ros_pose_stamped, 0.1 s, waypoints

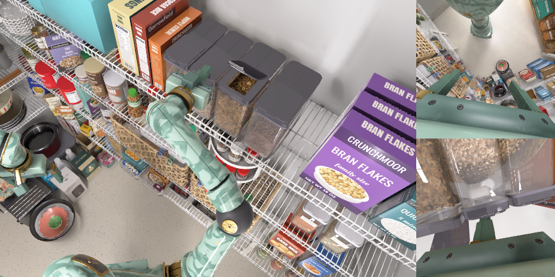R 494 -348 2016, 79 -60 -13, 60 80 0, 0. L 341 160 1754, 0 0 -100, 0 100 0, 110. Camera -71 -216 2624, 50 -15 -86, -15 -98 8
right_pose: {position: {x: 0.4936, y: -0.3484, z: 2.0162}, orientation: {x: 0.239, y: 0.713, z: -0.208, w: 0.625}}
right_gripper: {position: 0.0000}
left_pose: {position: {x: 0.3411, y: 0.1604, z: 1.7541}, orientation: {x: -0.001, y: 1.000, z: -0.001, w: 0.000}}
left_gripper: {position: 0.1100}

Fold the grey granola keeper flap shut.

right_pose: {position: {x: 0.4899, y: -0.3476, z: 2.0599}, orientation: {x: 0.242, y: 0.722, z: -0.206, w: 0.614}}
left_pose: {position: {x: 0.3431, y: 0.1600, z: 1.7540}, orientation: {x: -0.001, y: 1.000, z: -0.001, w: -0.001}}
